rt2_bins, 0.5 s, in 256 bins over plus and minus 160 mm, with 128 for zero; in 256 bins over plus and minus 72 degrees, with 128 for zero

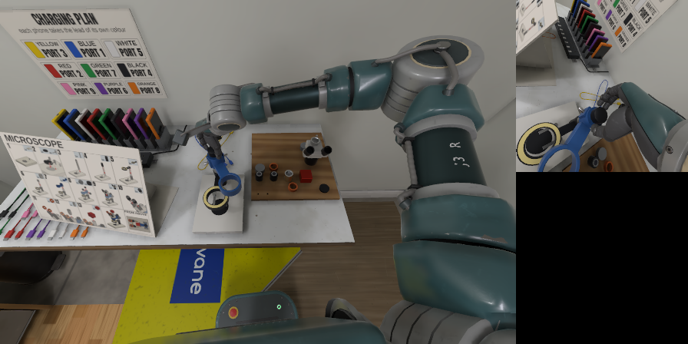R 522 81 204, 0 -1 -100, 83 56 -1, 38, tips 15 20 125, 24 73 125, 6 73 126, -10 40 65, -22 39 59. Base. Head -6 55. Camera 120 -14 638, 58 -6 -81, -10 -99 -1

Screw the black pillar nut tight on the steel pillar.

0 128 129 128 128 128 196 154 128 128 128 128 128 128 128 128 128 128 128 129 128 128 128 128 128 128 128 128
